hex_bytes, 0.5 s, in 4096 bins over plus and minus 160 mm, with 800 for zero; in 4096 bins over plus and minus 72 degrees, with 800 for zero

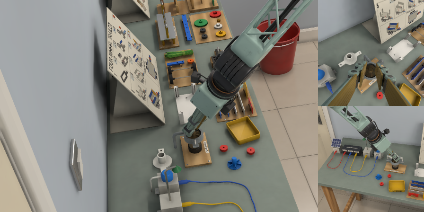R -43 1086 1241, -40 85 33, 64 0 77, 30. Camera 1196, -9 62 78, 99 14 0

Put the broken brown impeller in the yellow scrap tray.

8018037FF8037F9802FF7
